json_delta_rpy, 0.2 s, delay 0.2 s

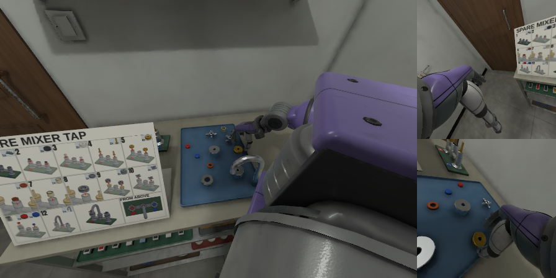R 225 -520 49, 0 0 -100, 94 -35 0, 48, tips 15 15 124, 24 79 125, 6 79 125, -10 40 66. L 401 291 319, 0 0 -100, -100 0 0, 96, tips 15 12 123, 21 -106 124, 4 -106 125, -13 -107 122. Base. Head -60 43. Camera 124 -72 483, 37 -64 -68, -86 -51 0

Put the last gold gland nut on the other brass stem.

{"right": {"position": {"x": 2.4, "y": 0.7, "z": -12.5}}}
